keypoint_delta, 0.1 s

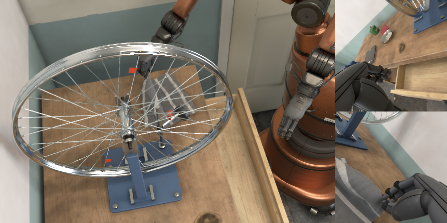R -138 1281 1017, -14 96 -24, -83 -24 -51, 0, tips 15 36 103, 20 47 105, 6 44 104, -8 36 47. L 318 1156 713, 0 100 0, 57 0 82, 81, tips 13 10 103, 18 -89 104, 3 -89 105, -11 -90 102. Camera 2245, -4 83 55, 100 5 0

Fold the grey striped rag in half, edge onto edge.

R527504524490498491490495491t499511496i498492497m499494497r500500501 L501500500
